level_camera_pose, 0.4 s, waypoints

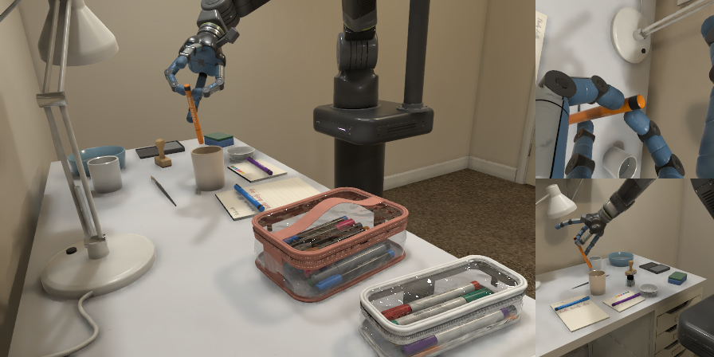R -168 96 789, -25 65 -71, -96 -23 12, 8, tips 0 -12 132, 90 0 145, -2 12 132, -66 0 155. Camera 329, -2 34 94, 100 6 0
R458524447475565429404477512008t500500500i500500500m500500500r500500500

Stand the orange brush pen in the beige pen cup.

R454523449474561425404480518000t500504497m501496497r501499500
